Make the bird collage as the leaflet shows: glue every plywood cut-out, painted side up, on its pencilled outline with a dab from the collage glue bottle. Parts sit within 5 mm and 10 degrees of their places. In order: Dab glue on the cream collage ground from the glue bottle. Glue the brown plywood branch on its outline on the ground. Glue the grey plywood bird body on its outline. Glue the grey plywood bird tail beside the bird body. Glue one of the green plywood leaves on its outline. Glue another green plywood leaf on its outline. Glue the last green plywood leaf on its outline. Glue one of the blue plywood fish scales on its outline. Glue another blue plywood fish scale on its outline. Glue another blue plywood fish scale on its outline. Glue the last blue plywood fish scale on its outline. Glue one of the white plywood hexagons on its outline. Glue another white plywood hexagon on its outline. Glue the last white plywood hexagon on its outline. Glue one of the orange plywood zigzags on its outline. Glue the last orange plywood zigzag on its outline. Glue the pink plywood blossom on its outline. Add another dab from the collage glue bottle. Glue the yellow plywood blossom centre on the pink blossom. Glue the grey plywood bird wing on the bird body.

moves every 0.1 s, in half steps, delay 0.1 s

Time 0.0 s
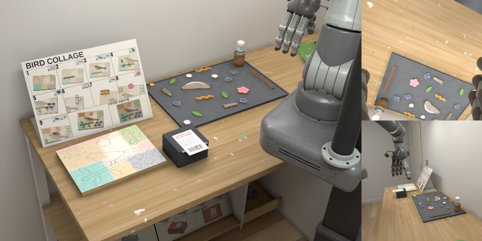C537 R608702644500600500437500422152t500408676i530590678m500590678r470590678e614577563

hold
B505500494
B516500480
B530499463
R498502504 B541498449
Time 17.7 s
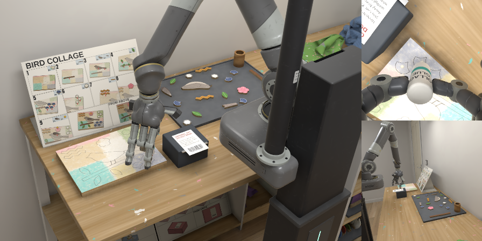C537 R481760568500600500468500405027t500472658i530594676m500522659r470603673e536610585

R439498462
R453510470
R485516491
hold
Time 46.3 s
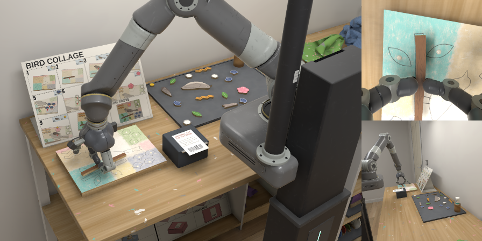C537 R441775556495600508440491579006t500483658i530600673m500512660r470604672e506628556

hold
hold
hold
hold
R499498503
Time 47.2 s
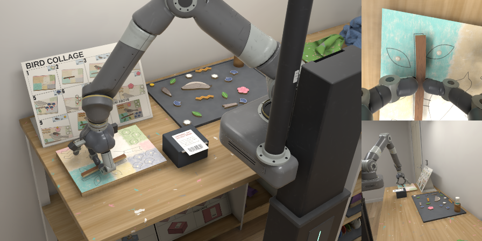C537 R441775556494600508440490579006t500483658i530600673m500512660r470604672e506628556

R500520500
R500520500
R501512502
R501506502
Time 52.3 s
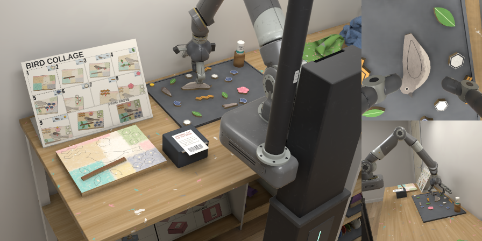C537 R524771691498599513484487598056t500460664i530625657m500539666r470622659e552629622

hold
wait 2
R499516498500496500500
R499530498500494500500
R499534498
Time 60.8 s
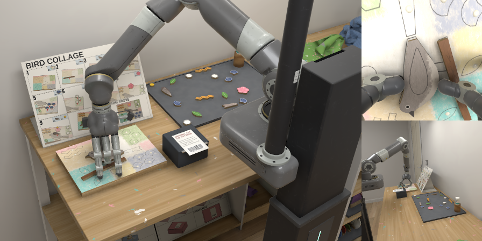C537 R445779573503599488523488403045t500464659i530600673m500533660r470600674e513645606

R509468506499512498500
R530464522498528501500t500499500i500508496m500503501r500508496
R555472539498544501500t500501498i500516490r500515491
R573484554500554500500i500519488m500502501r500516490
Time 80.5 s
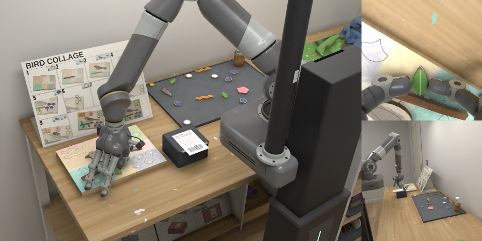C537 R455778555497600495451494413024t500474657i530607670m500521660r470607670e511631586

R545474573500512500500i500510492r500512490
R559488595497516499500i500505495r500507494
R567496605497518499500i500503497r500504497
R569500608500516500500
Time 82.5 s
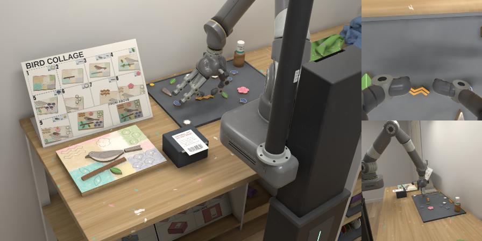C537 R536771658491600496409491460028t500473657i530623658m500525660r470625657e585623622

R563504557502512499500
R545510543502510499500
R527514528500508500500
R515512512
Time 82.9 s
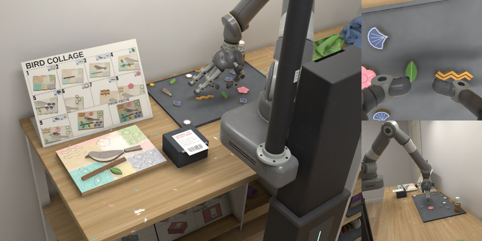C537 R550772671491600497405490469028t500473657i530623658m500525660r470625657e594627625

R505504504
hold
hold
R500516500
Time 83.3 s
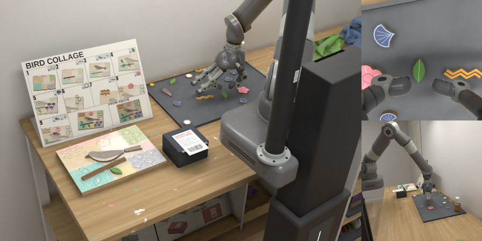C537 R552774673491600497405490471028t500473657i530623658m500525660r470625657e595628626

R500530500
R500534500
R500528500
R500522500
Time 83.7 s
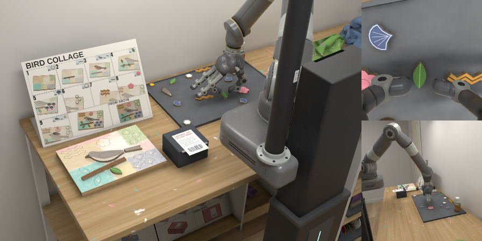C537 R552779673491600497405490471028t500473657i530623658m500525660r470625657e594631629

R500516500
R500508500
hold
hold
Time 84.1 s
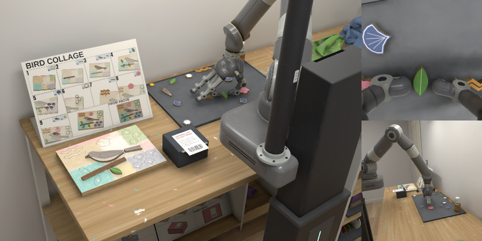C537 R552783673491600497405490471028t500473657i530623658m500525660r470625657e594634630

Rt500504500m500496500
hold
Rt500504500m500496500
Rt500503500m500496500
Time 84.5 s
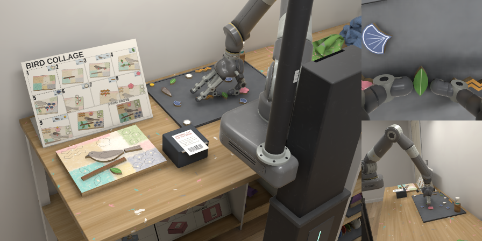C537 R552783673491600497405490471022t500476657i530623658m500522660r470625657e593634630

Rt500503500m500496500
Rm500496500
Rt500503500m500496500
Rt500499500m500500501
Rt500500499i500500499m500498499r500499501
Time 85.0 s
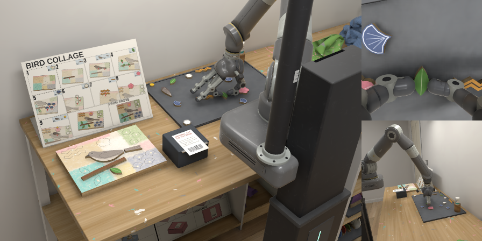C537 R552783673491600497405490471015t500479658i530623658m500518660r470625657e594634630

R500502500t500501499i500496503m500497498r500495504
R500494500t500502499i500494505m500496498r500493506
R500480500i500496503r500492506
R498466497i500499501r500492506
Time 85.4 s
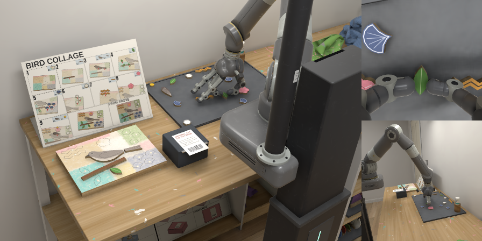C537 R552782673491600497405490471014t500479657i530615665m500516659r470619662e594633630

R495454496t500502499m500497499r500493505
R483448487i500501499r500492505
R465446470500500500500
R447456453t500503499r500494503
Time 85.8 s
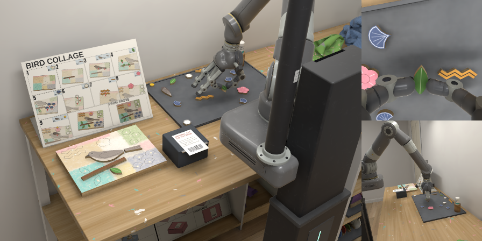C537 R549771671491600497405490471014t500479657i530614666m500516659r470610668e594627625

R429474438i500498501r500496502
R415490428i500496502
R408498420
R404500416i500495503
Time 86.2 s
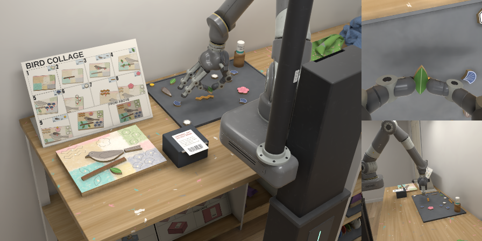C537 R532766656491600498405491471014t500479658i530610668m500516660r470606670e584619619

R403500414i500495503
R403500414
R403500414e433496478
R404500413498502501500e431498476
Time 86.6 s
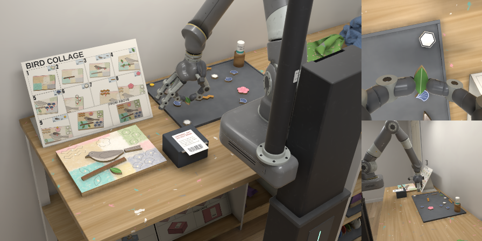C537 R510766637491600498405491471013t500479658i530606671m500516660r470605670e567616614

R404500413498506501500e426498471
R404500413500510500500e424500465
R405500411500510500500
R407500410501510502500
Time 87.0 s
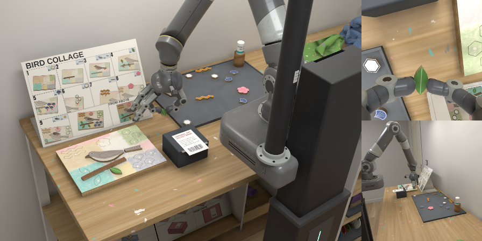C537 R489767618491600498403491477013t500479658i530605671m500516660r470605670e550616607

R409500410501512502500
R412500406498512501500
R415498404498512501500
R418498400501512502500
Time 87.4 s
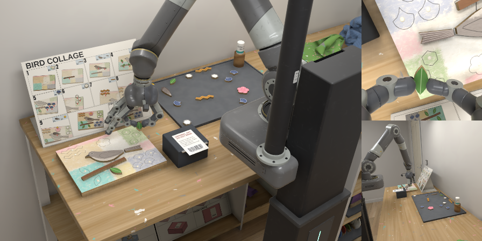C537 R468767597491600498401491486013t500479658i530605671m500516660r470605670e534617596

R421500398501512502500
R427500392500510500500
R436500389500510500500
R448500389499512503500
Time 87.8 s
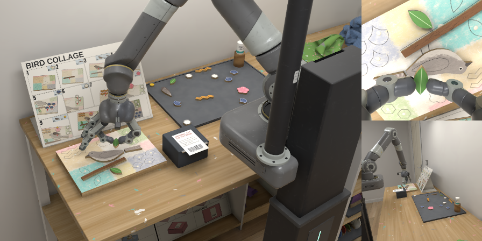C537 R451767573492600500400492495013t500479658i530605671m500516660r470605670e520621582

R459500391499510503500
R469508404501508502500
R475526426501508502500
R484536451498506501500
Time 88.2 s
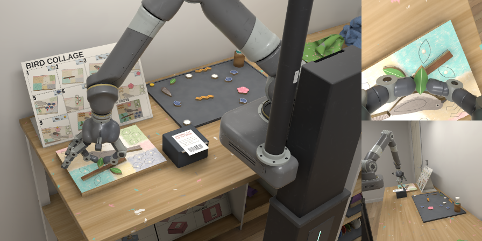C537 R443769550491600501400491503013t500479658i530605671m500516660r470605670e512624567

R493538476498504501500
R498528492
hold
R500500500
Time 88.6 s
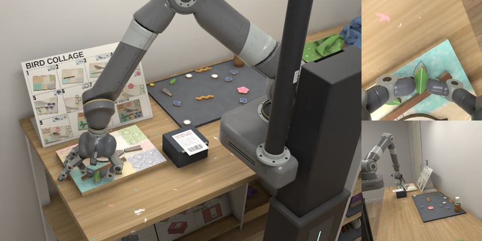C537 R441776545491600501401491506013t500479658i530605671m500516660r470605670e506629562

hold
hold
R500510500
R502520499
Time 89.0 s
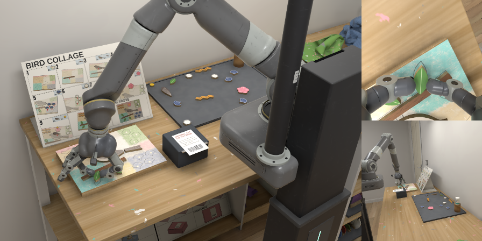C537 R441776545490600501401490506013t500479658i530605671m500516660r470605670e506629562

R502518499
R500512500
hold
hold
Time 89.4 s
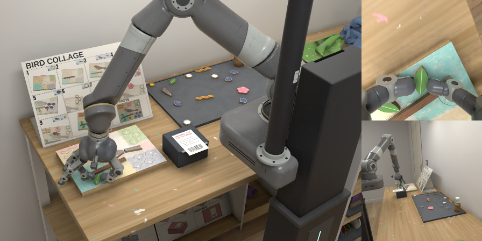C537 R441779545490600501401490506014t500480657i530605671m500517660r470605670e504631562

R500504500t500501500
Rm500499500
R500504500t500499500m500501500
Rt500498500m500502500
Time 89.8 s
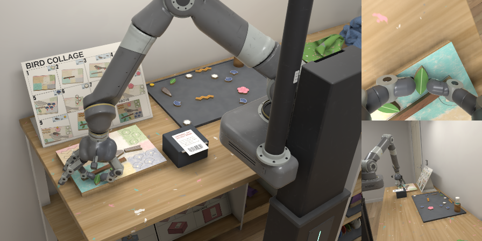C537 R441779545490600501401490506014t500480657i530605671m500517660r470605670e504631562

Rt500496500m500504500
hold
R501496502500502500500t500496500m500504500
R501478502500506500500t500493501i500509494m500506500r500509494
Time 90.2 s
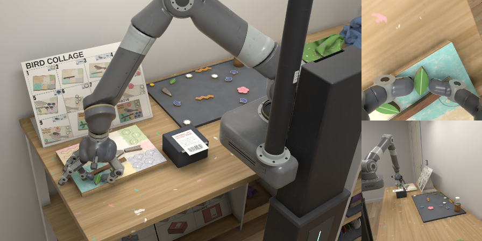C537 R441780545491600501401490506020t500477657i530605671m500520660r470605670e504632562

R502456503500510500500t500495500i500514491r500514491
R512436516496524500500t500497501i500514490r500515490
R525426534494540501500i500511491r500511492
R545436562494552501500i500507494r500506495e561442526
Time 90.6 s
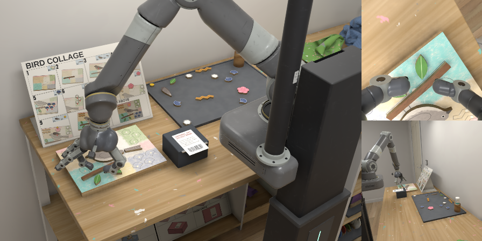C537 R443769548490599500403490521030t500472658i530618662m500525660r470619662e509625563

R563456583494558501500r500504497
R571480597492558502500
R575494599493558504500r500501499
R575500599493560504500
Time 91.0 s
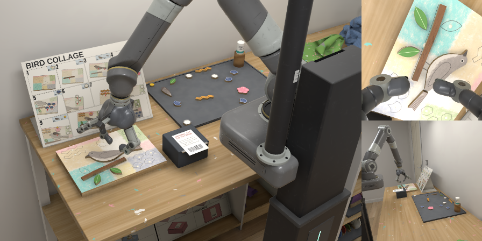C537 R457761567487599500421490561031t500472658i530624657m500526660r470625657e523614568

R576500597496558505500
R577500598496558505500r500501499
R574500598497558507500
R575500599497558507500
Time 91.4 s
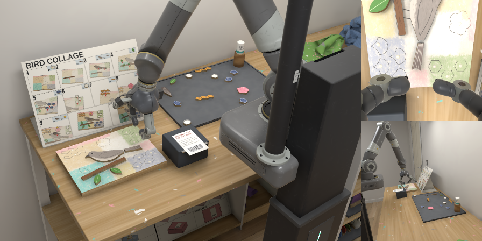C537 R474760589483599503458490590031t500472658i530624657m500526660r470624657e534608574

R575500599499558506500
R572500601500560507500
R568500599500558507500
R566500603501558506500
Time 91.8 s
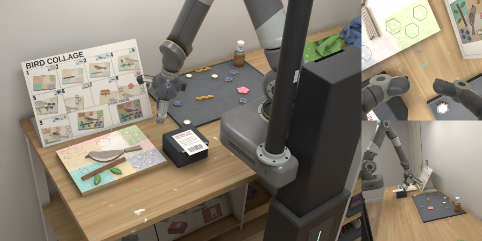C537 R490760611480598510503491600031t500472658i530624657m500526660r470625657e542605580

R562498605504558507500
R556500606504558507500
R551500609506560506500
R544500614506560506500
